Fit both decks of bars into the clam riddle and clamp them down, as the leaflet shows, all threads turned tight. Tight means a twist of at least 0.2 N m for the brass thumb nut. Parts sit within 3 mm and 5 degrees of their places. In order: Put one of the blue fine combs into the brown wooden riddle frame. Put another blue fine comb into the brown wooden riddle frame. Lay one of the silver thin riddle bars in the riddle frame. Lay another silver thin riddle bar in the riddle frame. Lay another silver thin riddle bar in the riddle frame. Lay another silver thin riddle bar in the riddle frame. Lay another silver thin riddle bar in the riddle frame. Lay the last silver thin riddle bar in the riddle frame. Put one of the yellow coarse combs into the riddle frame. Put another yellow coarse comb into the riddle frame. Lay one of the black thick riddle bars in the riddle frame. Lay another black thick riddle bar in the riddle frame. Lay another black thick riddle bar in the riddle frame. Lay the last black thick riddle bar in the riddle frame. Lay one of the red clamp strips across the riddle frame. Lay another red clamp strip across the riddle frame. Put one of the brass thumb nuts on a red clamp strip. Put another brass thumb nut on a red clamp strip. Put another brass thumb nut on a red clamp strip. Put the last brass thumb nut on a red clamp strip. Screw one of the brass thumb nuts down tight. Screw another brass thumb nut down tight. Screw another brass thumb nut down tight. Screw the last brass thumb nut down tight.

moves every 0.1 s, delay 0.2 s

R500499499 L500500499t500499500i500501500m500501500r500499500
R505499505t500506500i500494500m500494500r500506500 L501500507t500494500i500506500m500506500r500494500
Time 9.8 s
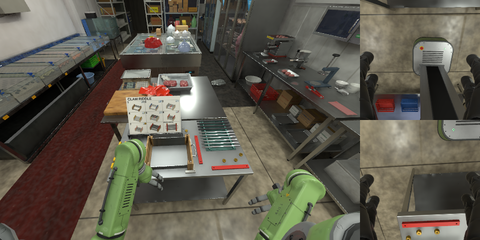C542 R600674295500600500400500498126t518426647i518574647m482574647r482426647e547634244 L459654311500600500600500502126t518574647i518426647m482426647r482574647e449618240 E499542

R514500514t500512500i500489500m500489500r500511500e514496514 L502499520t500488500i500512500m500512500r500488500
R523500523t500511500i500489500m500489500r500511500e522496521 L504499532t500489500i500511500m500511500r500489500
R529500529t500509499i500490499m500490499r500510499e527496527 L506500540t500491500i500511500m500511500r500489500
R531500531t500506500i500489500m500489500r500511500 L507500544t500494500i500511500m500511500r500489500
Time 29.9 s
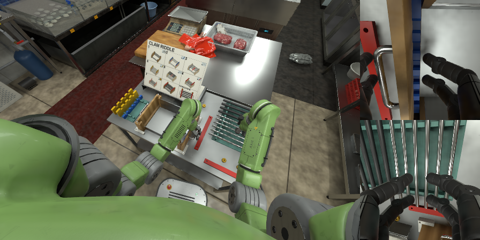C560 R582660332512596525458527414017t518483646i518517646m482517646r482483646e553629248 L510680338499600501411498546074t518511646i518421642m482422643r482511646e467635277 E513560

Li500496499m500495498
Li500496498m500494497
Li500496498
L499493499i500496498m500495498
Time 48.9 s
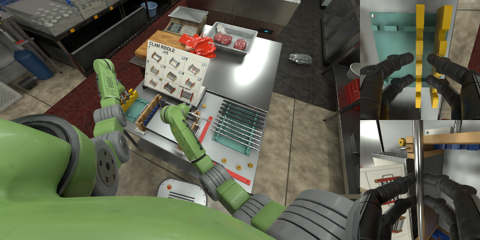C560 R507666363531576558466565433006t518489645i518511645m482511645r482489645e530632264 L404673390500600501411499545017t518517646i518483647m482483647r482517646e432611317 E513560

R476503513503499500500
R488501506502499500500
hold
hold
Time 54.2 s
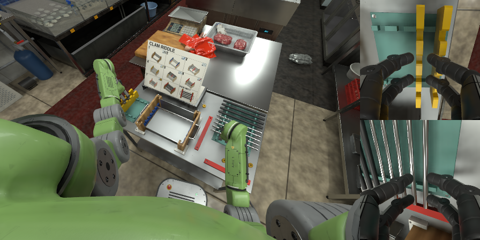C560 R569678331518591538459542419018t518484646i518517647m482517647r482483647e550638232 L404673390500600500411500545017t518517646i518483647m482483647r482517646e431611317 E513560

R514505492498501500500
hold
hold
R500499499
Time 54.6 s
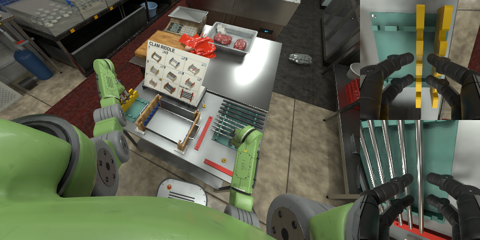C560 R580683325516593534458537417018t518484646i518517647m482517647r482483647e548638230 L404673390500600500411500545017t518517646i518483647m482483647r482517646e431611317 E513560

R501501499
R502509502
R504516505500499500500
R505519506
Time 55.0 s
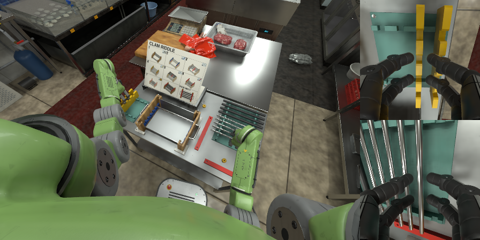C560 R580684325517593533458537417018t518484646i518517647m482517647r482483647e549638231 L404673390500600500411500545017t518517646i518483647m482483647r482517646e431611317 E513560

R504517506
R502511503
hold
hold
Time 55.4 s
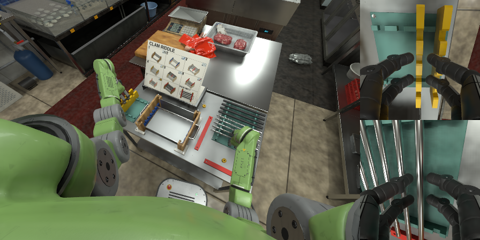C560 R582691328516593533458537417018t518484646i518517647m482517647r482483647e549639233 L404673390500600500411500545017t518517646i518483647m482483647r482517646e431611317 E513560

hold
Rt500502501i500497500m500497500r500504500
Rt500504501i500495500m500494500r500506500
Rt500505500i500495500
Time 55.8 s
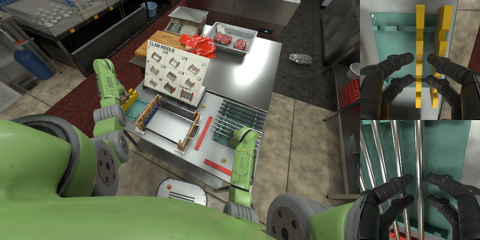C560 R582692328517593533458537417018t518484646i518517647m482517647r482483647e549639233 L404673390500600501411500545017t518517646i518483647m482483647r482517646e431611317 E513560

Rt500507497i500490496m500490496r500510496
Rt500502499i500497499m500498499r500502499
Rt500501500i500498500
Rt500501500i500499500r500502499
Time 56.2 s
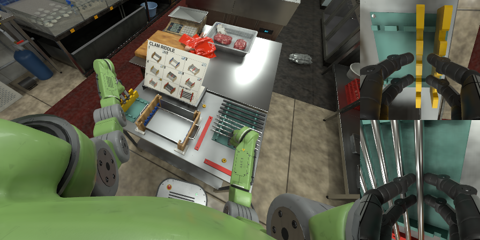C560 R582692328517593533458537417009t518488647i518513647m482512647r482488647e549639233 L404673390500600500411500545017t518517646i518483647m482483647r482517646e431611317 E513560

Rt500505498i500493497m500493497r500508497
Rt500508496i500488495m500488495r500513495
Rr500512496
Rt500507497
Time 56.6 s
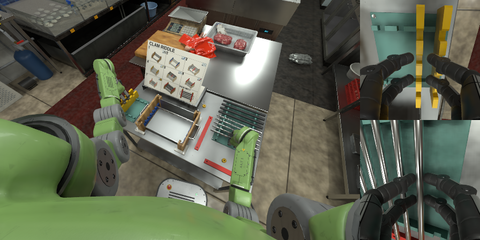C560 R582692328517593533458537417008t518488647i518512646m482512646r482488647e549639233 L404673390500600500411500545017t518517646i518483647m482483647r482517646e431611317 E513560

Rt500507497i500488495m500488495r500512495
hold
hold
hold
R499487500
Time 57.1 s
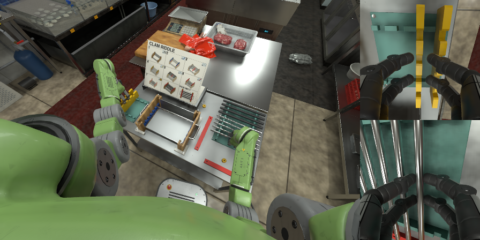C560 R582692328517593533458537417007t518489646i518512646m482512646r482489647e549639233 L404673390500600500411500545017t518517646i518483647m482483647r482517646e431611317 E513560

R495475501
R483467506
R471466511
R464465514
